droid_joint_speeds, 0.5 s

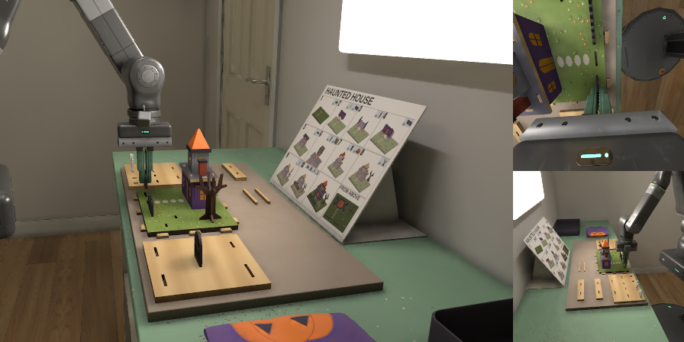R joints -1 39 110 0 31 100, 435 -62 67, 0 0 -100, -99 17 0, 3. Torso joints 477. Base. Camera 165 -1072 366, 46 85 -26, 88 -47 4

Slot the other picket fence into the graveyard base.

[0.00, 0.02, 0.00, 0.00, -0.03, 0.00, 1.00, 0.000, 0.000, 0.000, 0.000]
